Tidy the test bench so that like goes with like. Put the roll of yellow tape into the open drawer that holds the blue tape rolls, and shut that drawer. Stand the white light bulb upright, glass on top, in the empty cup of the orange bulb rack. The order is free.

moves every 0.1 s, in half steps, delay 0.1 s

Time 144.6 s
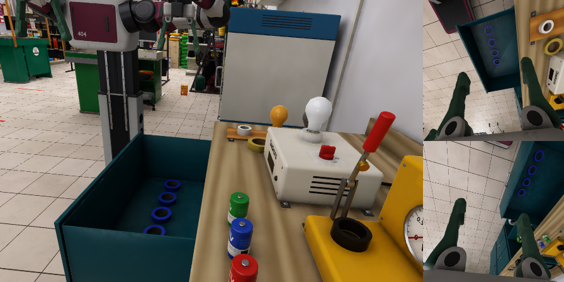C523 R399511418500600500600500494100e364464467 L478515456500600500600500494100e508483505

hold
L506500500500504498500
L516502497498508494500
L534504492495518488500
L553506488493530480500
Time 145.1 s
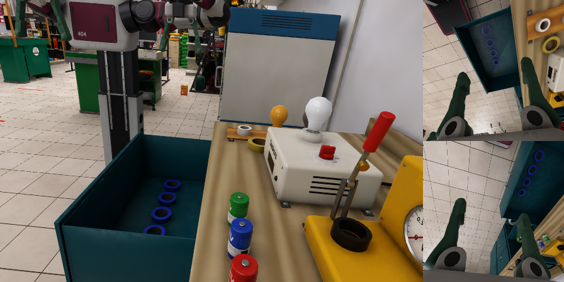C523 R399511418500600500600500494100e364464467 L482515455505600498599495487100e509482507

L569506481493540474500
L579504474495548468500
L583500472496550464500
L585498470498550460500
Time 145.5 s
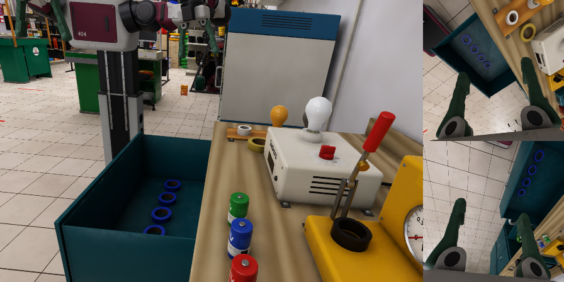C523 R399511418500600500600500494100e364464467 L499516450524597490585474455100e509482510

R498500500 L583496468498548460500
L579494468500548458500
L579492468502548456500
L575490467504546456500
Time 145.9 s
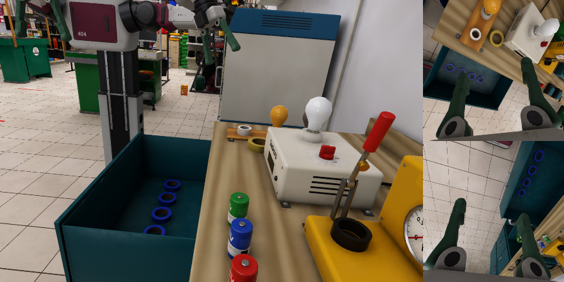C523 R399511418500600500600500494100e364464467 L517515443546586477552453428100e510486512

L573490467504546456500
L568488465504544454500
L564484465506542452500
L560484463506542452500
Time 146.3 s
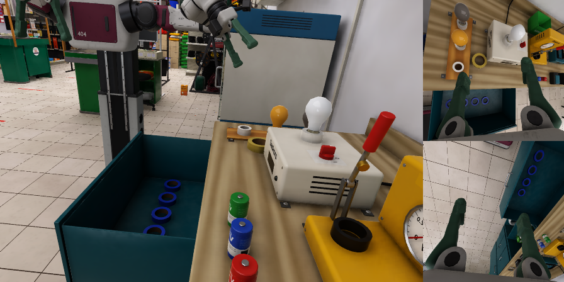C523 R399511418500600500600500494100e364464467 L532513435562569463508447415100e510491514

L556484463506542452500
L552484464506540452500
L548482464506538450500
L544482462508536448500
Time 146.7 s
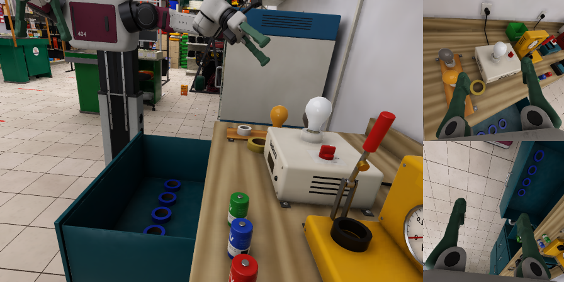C523 R399511418500600500600500494100e364464467 L544509427570547446464457417100e511496517

L542486462510536448500
R500500500 L540486462508534448500
L534488464508532450500
L527490467508528456500
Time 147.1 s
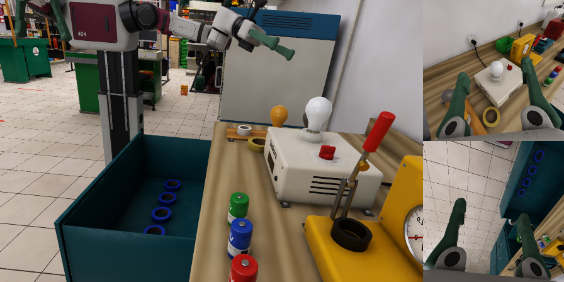C523 R399511418500600500600500494100e364464467 L553506419568525431433484428100e509505517

L517492475506520466500
L509494484503512478500
L504496490499508488500
hold
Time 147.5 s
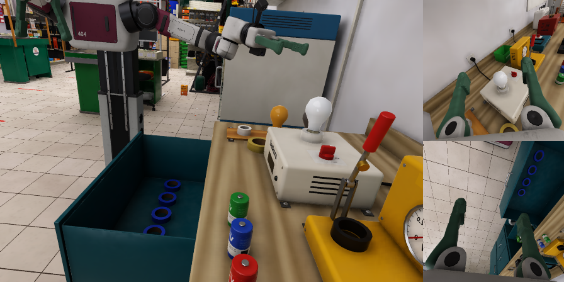C523 R399511418500600500600500494100e364464467 L556505415564516425424500436100e508509515

L500498500500500500500
hold
hold
hold
R500504500 L500504500
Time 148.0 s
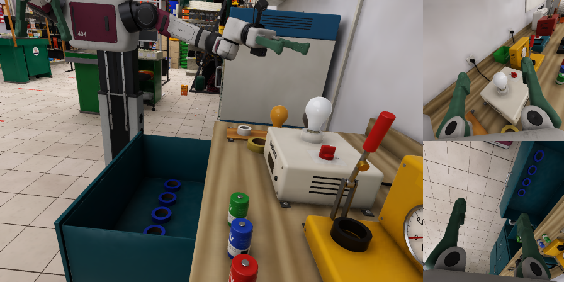C523 R399511418500600500600500494100e364464467 L556505415564516424423500436100e508509515

R500514500e500514500 L500514502e500516502
R500530500e500530500 L498528502e500530502
R500542500e502536502 L500542500e500542500
R500552500e504538504 L500552498e498550498
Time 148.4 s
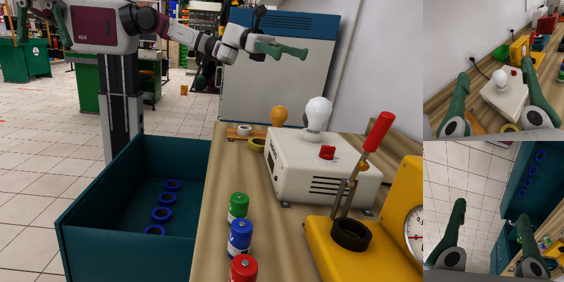C523 R399517418500600500600500494100e364469467 L556511415564516425424500436100e508515515

R500550500e502540502 L500550498e498550500
R498544500e500544500 L500544500e500544500
R498542500e500544500 L498542502e500544500
R498542502e500544500 L498542502e500544500
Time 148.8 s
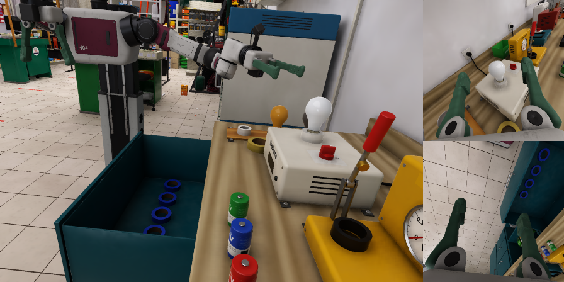C523 R399528418500600500600500494100e365479467 L556522415564516425424500436100e507525515

R500544502e500544500 L500544500e500546500
R500544500e500544500 L500544500e500544500
R500544500e500544500 L500544500e500544500
R498536500e498546498 L500538500e502540500
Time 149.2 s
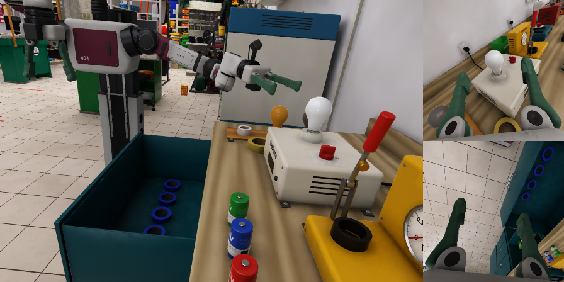C523 R399538418500600500600500494100e365489467 L556532415564516425424500436100e507535515

R498524502e496542496 L498524500e502530500
R498510502 L498508500
hold
hold
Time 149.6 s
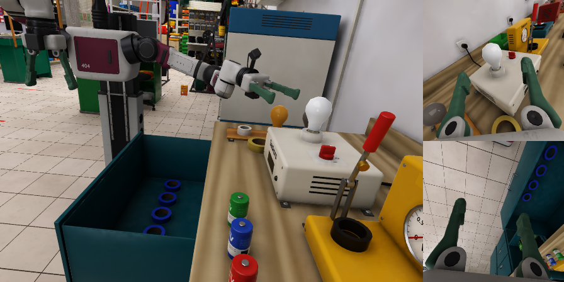C523 R398541418500600500600500494100e364494467 L556535415564516424424500436100e508539515

L500502502
hold
L500502500500500500485
L506500494
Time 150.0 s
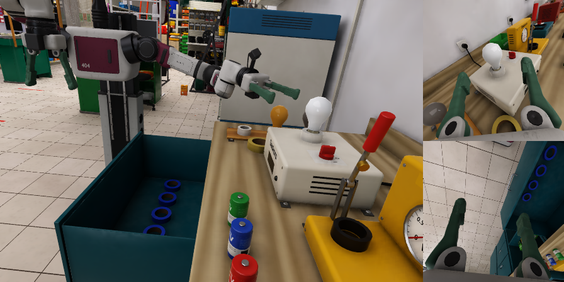C523 R399541418500600500600500494100e364494467 L556535415564516424424500436100e508539515

R500500500 L513502485
L527504471
L538508456
L542508452500500500479
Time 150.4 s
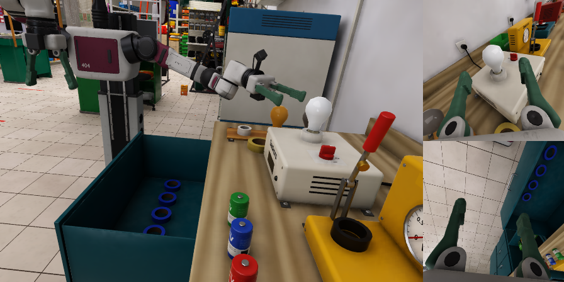C523 R399541418500600500600500494100e364494467 L562536409563516424423500436085e504543504

L540508454
L532506461
L525504469
L521504473
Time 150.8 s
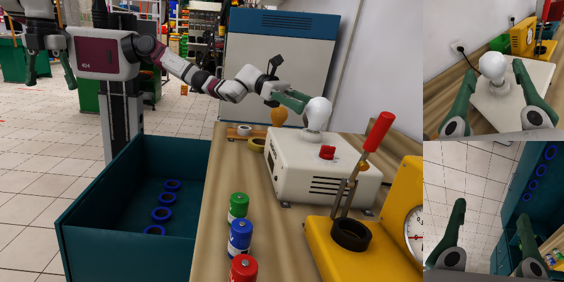C523 R399541418500600500600500494100e364494467 L570538400563516424423500436072e496541487

L519504477
L515502483
L508502490
hold
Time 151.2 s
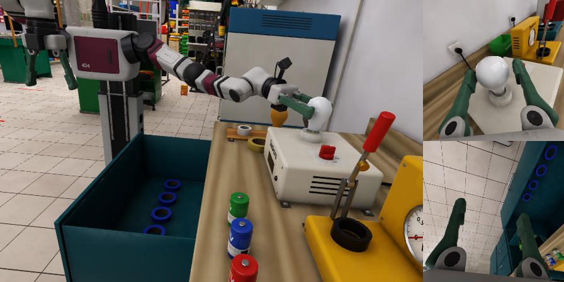C523 R399541418500600500600500494100e364494467 L573539396563516424423500436072e490533476

hold
R500500502 L502500502
L502500500500500500480
hold
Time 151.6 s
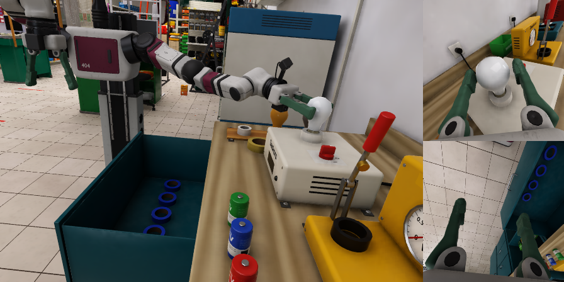C523 R399541418500600500600500494100e364494467 L573539396563516424423500436072e489531475

hold
hold
hold
hold
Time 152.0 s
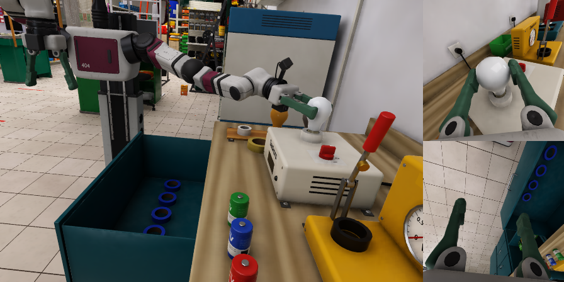C523 R399541418500600500600500494100e364494467 L573539396563516424423500436057e489531475

hold
hold
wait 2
L500492502
L500484502
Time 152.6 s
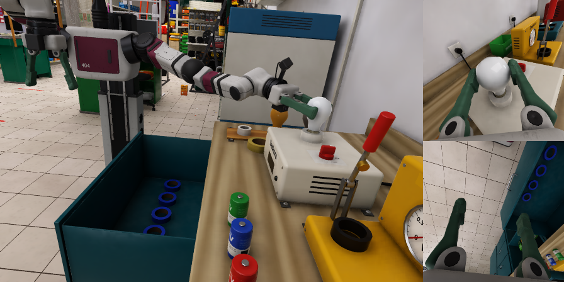C523 R399541418500600500600500494100e364494467 L573538396563516424423500436056e490531475

L500472500
L498460502
L496452508502498500500
L497452518504494500500
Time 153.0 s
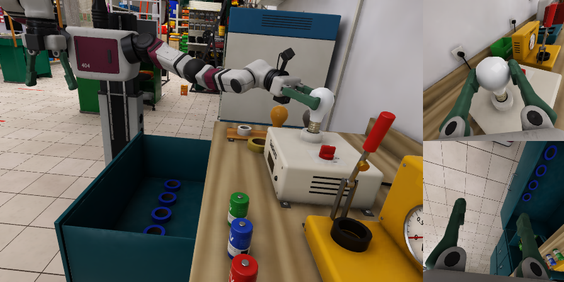C523 R399541418500600500600500494100e364494467 L573530396564517425424500435056e492531478

L490466539506486500500
L479482559508478500500
L469496573506474500500
L456512582504470498500
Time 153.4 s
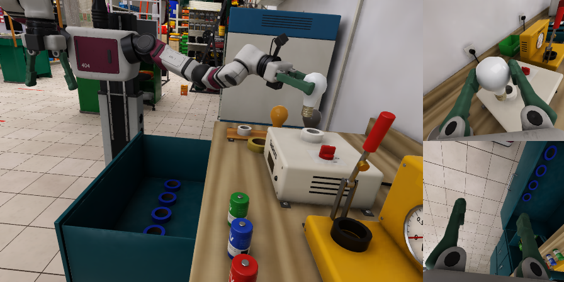C523 R399541418500600500600500494100e364494467 L569526408574520436435504425056e500538493

L448528584502470496500
L446538585498472498500
L448544582498476498500
L450548580498478498500
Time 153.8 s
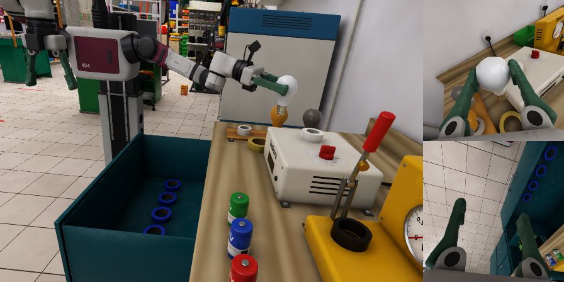C523 R398541418500600500600500494100e364494467 L556533427586517453451505413056e505543510

L452548582496478500500
L454546582496480500500
L456542580496482500500
L459538576496484502500
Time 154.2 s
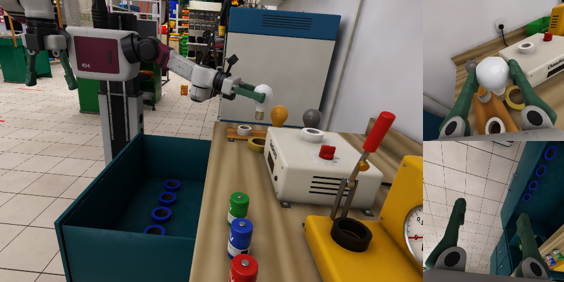C523 R399541418500600500600500494100e364494467 L546543444592515464463502407056e505548522

L469530561496488502500
L482520541498490502500
L491512522
L496506508
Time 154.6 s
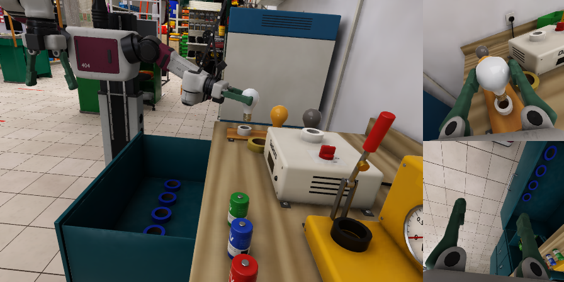C523 R399541418500600500600500494100e364494467 L541547454594516470470500405056e504551528

L498502502
hold
hold
L500506500
L498512500
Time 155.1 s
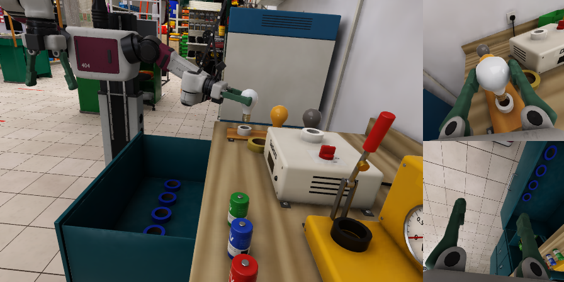C523 R399541418500600500600500494100e364494467 L540548455594516470470500405056e504552528

L498518500
L498522498
L498524500
L498524500
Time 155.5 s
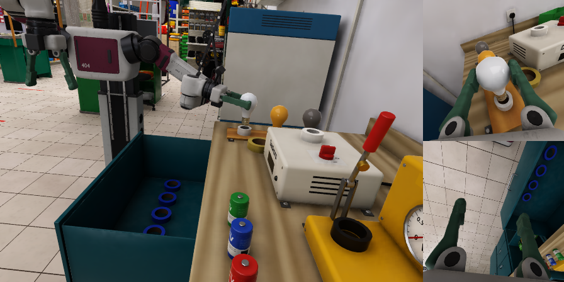C523 R399541418500600500600500494100e364494467 L540552454594516470470500405056e501558528

L500524500
L500522500
L498518500
L500514500
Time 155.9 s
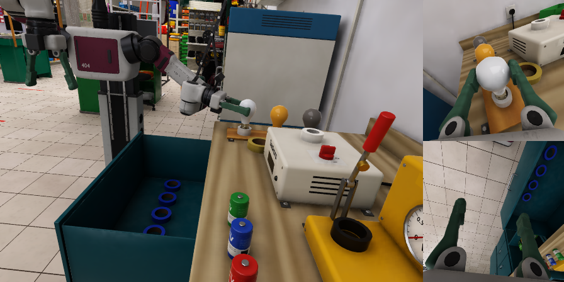C523 R399541418500600500600500494100e364494467 L540557454594516470470500405056e498562529

L500508500
L500506500
hold
L500502502
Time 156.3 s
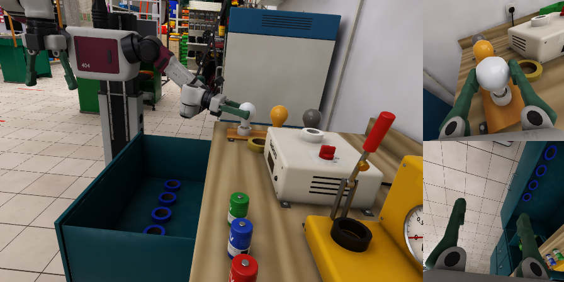C523 R398541418500600500600500494100e364494467 L540559454594516470470500405056e497563529

hold
hold
L500502500500500500520
hold
hold
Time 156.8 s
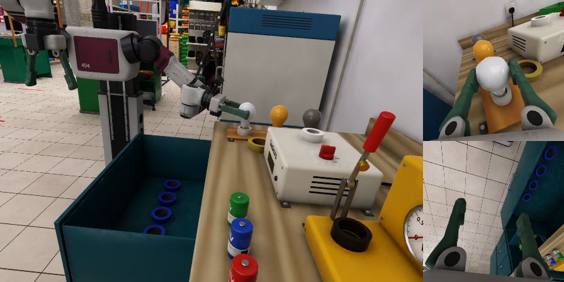C523 R398541418500600500600500494100e364494467 L540559454594516470470500405057e497563529

hold
hold
hold
hold
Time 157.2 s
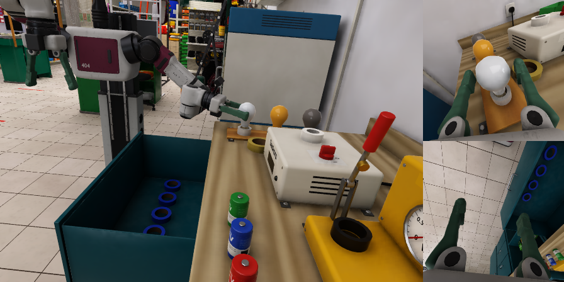C523 R399541418500600500600500494100e364494467 L540559454594516470470500405076e497563529

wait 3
L500498500
L502490500504498502500
L502480500510496504500
L504466496518496505500
L506456492528498509500
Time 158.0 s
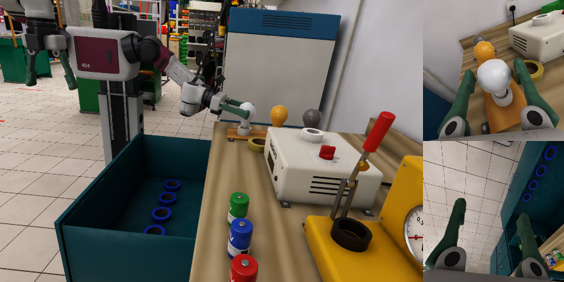C523 R399541418500600500600500494100e364494467 L541556454594519473471505404076e500559526

L509456482535500514500
L511464471537504520516
L512482459535510528500
L514498449530512533500
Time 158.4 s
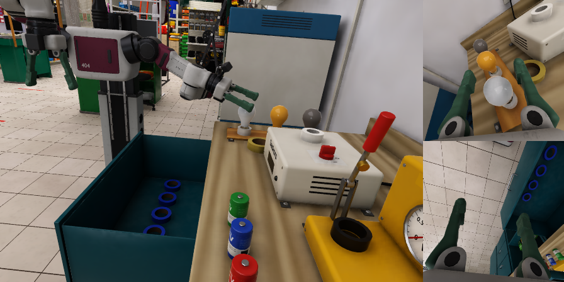C523 R399541418500600500600500494100e364494467 L543548449590537478468526409076e506545516

L514510445524516537500
L510516446520518539500
L506518450516520539500
L502520454514522539500
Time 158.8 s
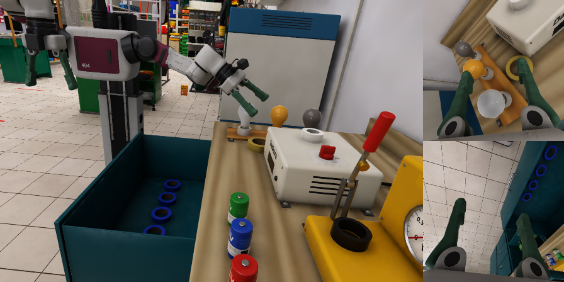C523 R399541418500600500600500494100e364494467 L546550438573565478449530419092e505539505

L502520464512522540500
L503522472512520540500
L503522484512520540500
L504526494510520540500
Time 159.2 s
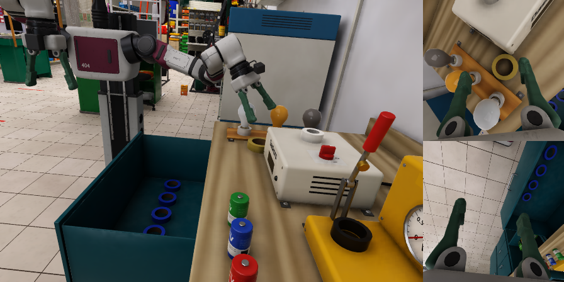C523 R399541418500600500600500494100e364494467 L546555431546586477430519431092e503533496

L504524498508518534500
L502522500503516528500
L500516498501512520500
L498508498500506510500
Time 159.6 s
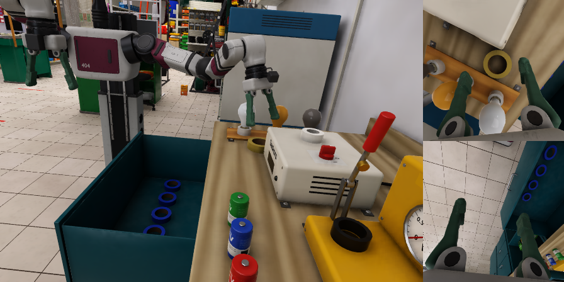C523 R399541418500600500600500494100e364494467 L547560430520595477418503442092e501529489

L498504498500502504500
hold
L500500500
hold
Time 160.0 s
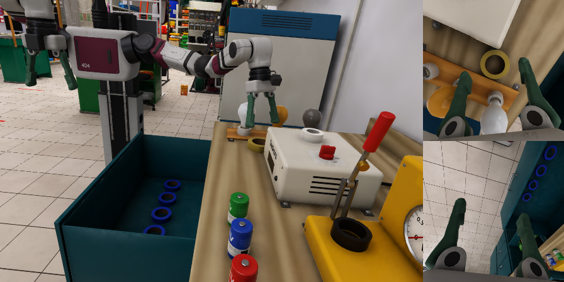C523 R399541418500600500600500494100e364494467 L547561430516596476417500444092e500528488

hold
L500508500
L500520498500502500496
L502534498
L504544498
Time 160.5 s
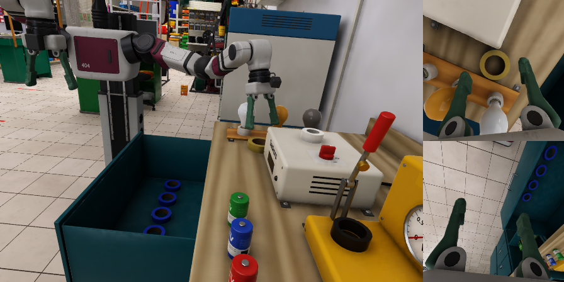C523 R399541418500600500600500494100e364494467 L547564429516596476417500445092e500530488

L502544498
L500540498
L500534498
L500528498
